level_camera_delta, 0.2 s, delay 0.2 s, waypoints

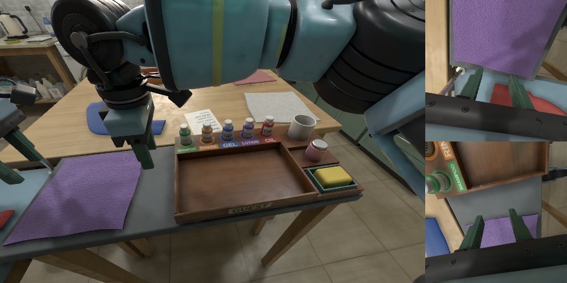R -132 240 229, -1 100 0, 17 0 -99, 45. L -367 243 197, 0 100 -1, 16 -1 -99, 46. Base. Head -9 42. Camera 337, 0 67 74, 100 0 0

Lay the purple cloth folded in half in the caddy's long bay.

R500500500500500500500 L515500503500500500500 B500513500
